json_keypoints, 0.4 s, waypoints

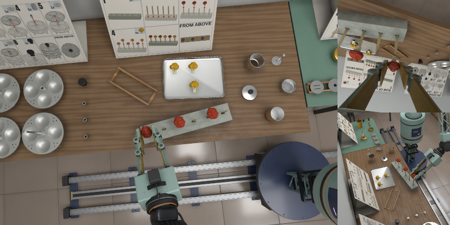R 862 -354 991, 15 -82 -55, 99 17 1, 39. Base. Camera 789 -314 1807, -1 -13 -99, -99 10 0
{"arm": {"points": [844.6, -255.5, 1057.7, 833.3, -359.0, 991.1, 891.3, -349.0, 991.6]}, "base": [0.0, 0.0, 0.000]}

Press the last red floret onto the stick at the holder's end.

{"arm": {"points": [845.2, -255.9, 1040.8, 835.8, -358.9, 973.9, 890.3, -349.5, 974.7]}, "base": [0.6, -0.1, 0.000]}
